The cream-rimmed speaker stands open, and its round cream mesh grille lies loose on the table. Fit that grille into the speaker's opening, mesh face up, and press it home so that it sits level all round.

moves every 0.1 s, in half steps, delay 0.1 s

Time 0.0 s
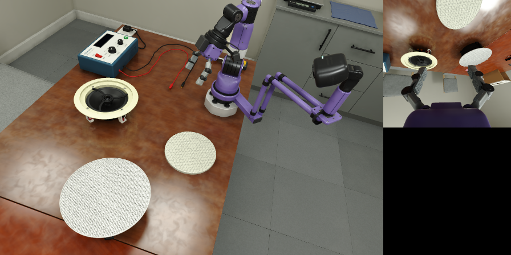C547 R516619412459588476533490406082

hold
R495508499500506500500
R486520499499514498496
R475534501497524495500
R468548500496532493500
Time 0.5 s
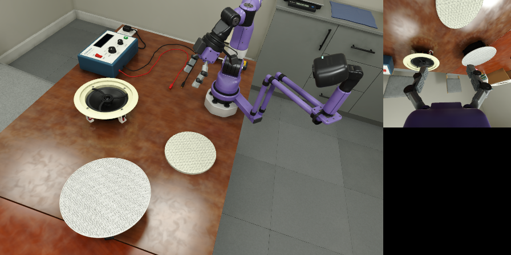C547 R514622412459589479526489404078

R467558503497536490500
R472562507493538488495
R477564508492540486500
R481564511491540484497
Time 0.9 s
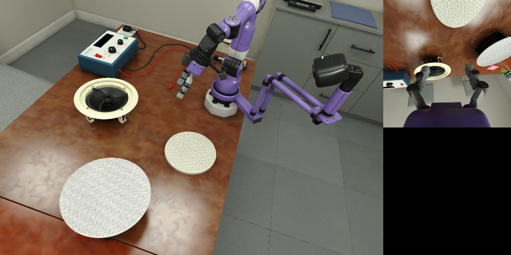C547 R507635412462591487497484401073

R486566512487540482500
R494568513486542480500
R500566516487544477500
R507564517486546476495
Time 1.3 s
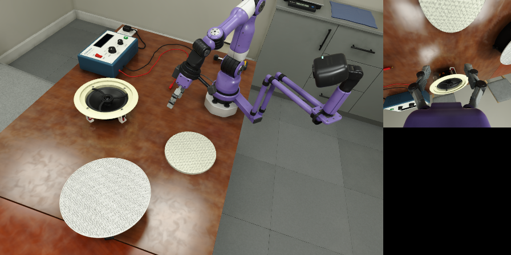C547 R505651415472595490463479409070

R513562515485548474500
R520560514483548471500
R525556511484550468497
R528550509484554468495
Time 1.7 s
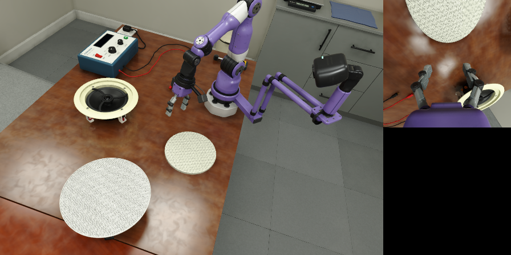C547 R508665418489598485428482433063

R531542505484552468500
R532532503485546470500
R523522500489536476500
R514512501494522485500
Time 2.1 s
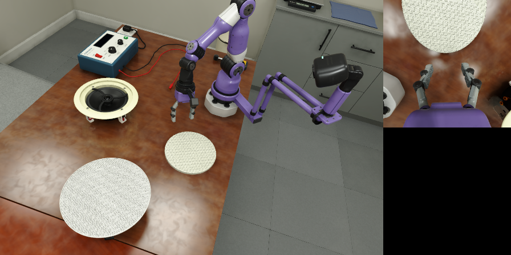C547 R515673419505597475406496466060

R507504500496510493500
hold
R500500500
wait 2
R501522497
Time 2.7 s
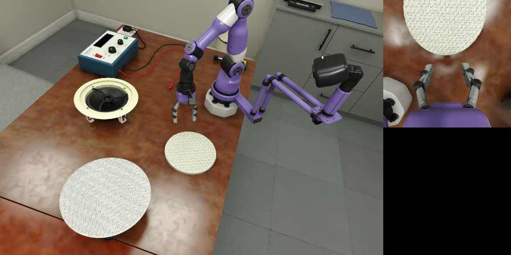C547 R516674419507596472404500473060

R502542492
R505546485500502500500
R507540480
R509524467497500499500
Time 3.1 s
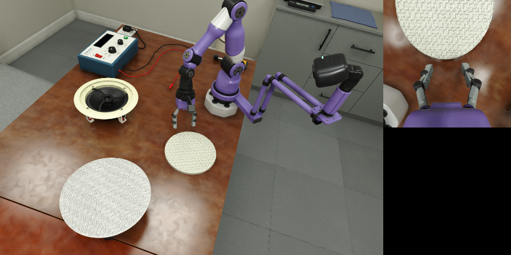C547 R517682418508596473404500473060

R512508449492500498500
R517502433486500496500
R522500425484500496500
R523500420482500497500
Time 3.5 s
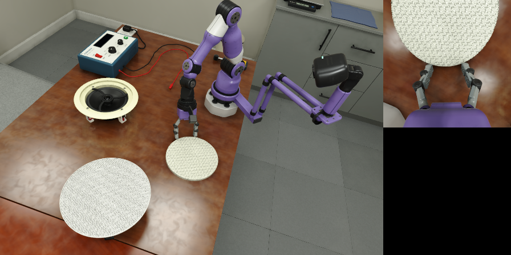C547 R519685407509594468404500473060

R522500418482500497500
R521500421486500496500
R521498421489500497500
R521498421492500498500
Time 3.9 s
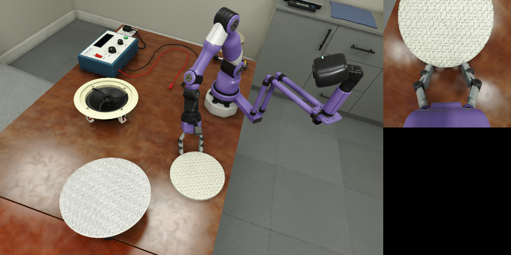C547 R524685389512590457404500473060

R521500421492500498500
R521502421
R521502421496500500500
R522500423497500499497
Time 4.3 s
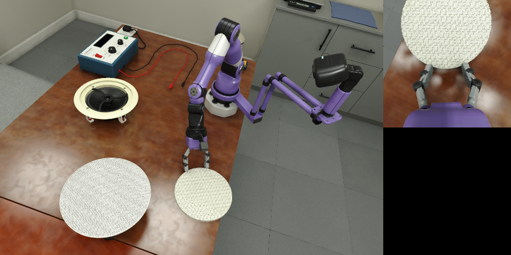C547 R529685372513587453404500473061

R522500425497500499496
R517502433498500501509
R514502444
R509502460
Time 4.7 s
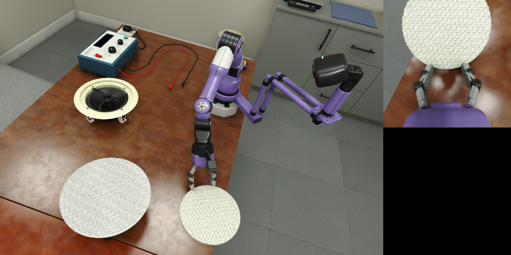C547 R534685355513587452404500474060

R507502475
R502502487
hold
hold
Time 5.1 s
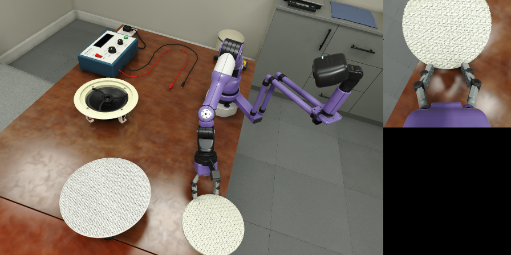C547 R536685349513587452404500474060

R498484508493492508497
R499468514488482519490
R509468508483472531500
R523480500480466537500
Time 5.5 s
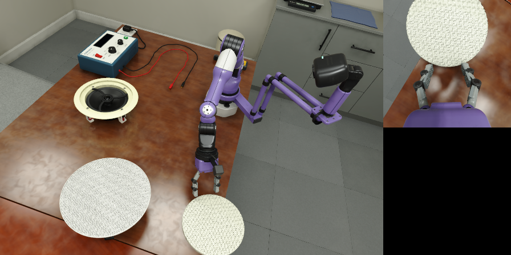C547 R536681351510585448406492467059

R533486497477462541493
R536490495476462542495
R537490492476462542500
R537490492476462542496
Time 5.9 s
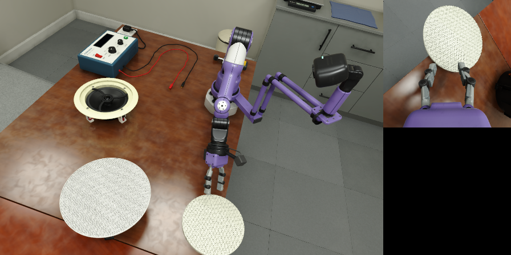C547 R542677350502576435426458448044

R538492494475462540500
R536498495475462540500
R535506496476462539500
R530512496478464538500
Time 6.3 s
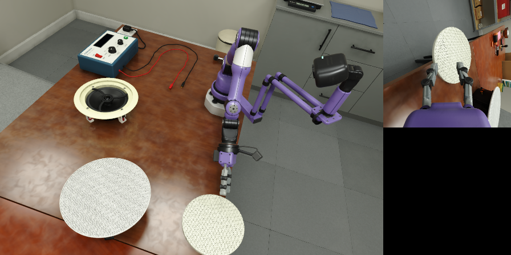C547 R551676349501562422461428442040

R527516498479468533500
R523516500482474529497
R518512499487480521500
R512508500492486514500
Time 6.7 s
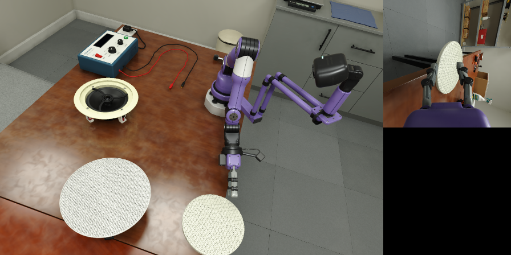C547 R557679348506550414496414450040

hold
hold
R500500500500500500500
hold
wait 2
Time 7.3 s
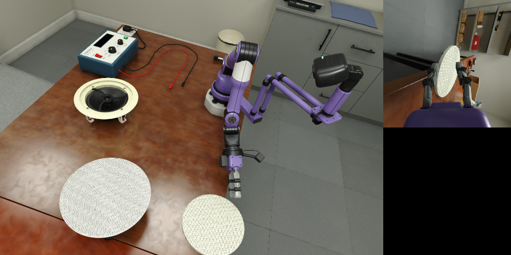C547 R558680348508547412505412453037

hold
R500514488
R501526478
R502524476
R501520474
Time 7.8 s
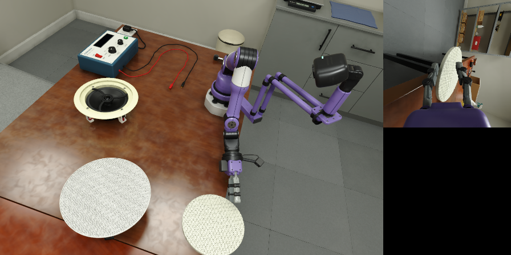C547 R559684345509547412504412453037

R501516474
R503514477
R504508486
R500502493
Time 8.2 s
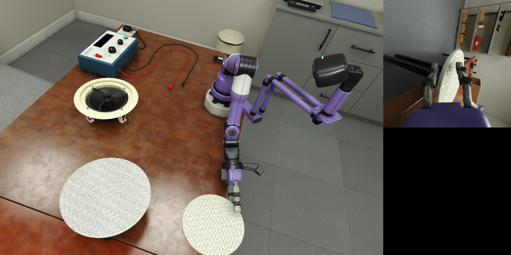C547 R559687340509547412505412453037

hold
R500496500496500498500
R500486500493502495500
R498478501489502493495
